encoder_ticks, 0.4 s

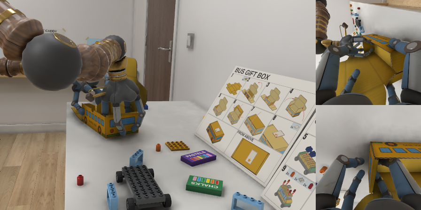R joints 55 59 -96 109 51 -85 6, 661 -199 38, 20 5 -98, 65 74 17, 40, tips 0 -30 179, 30 1 179, 0 30 179, -30 0 179. L joints 63 39 -91 100 100 -56 -29, 633 -3 116, 9 -94 -34, -63 21 -75, 125, tips 0 90 179, 54 0 178, 0 -54 178, -109 -7 178. Torso joints 323. Base. Camera 191 -1131 371, 53 82 -23, 84 -53 6
2674,2719,951,3290,2624,1076,2119,40,0,-30,179,30,1,179,0,30,179,-30,0,179,2762,2494,1014,3186,3186,1412,1714,125,0,90,179,54,0,178,0,-54,178,-109,-7,178,323,0,0,2048

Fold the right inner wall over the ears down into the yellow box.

2682,2714,944,3282,2618,1087,2108,40,0,-30,179,27,-1,177,0,30,178,-31,0,179,2762,2493,1013,3184,3182,1413,1713,106,-1,79,180,50,0,177,0,-51,177,-94,3,183,322,0,0,2048
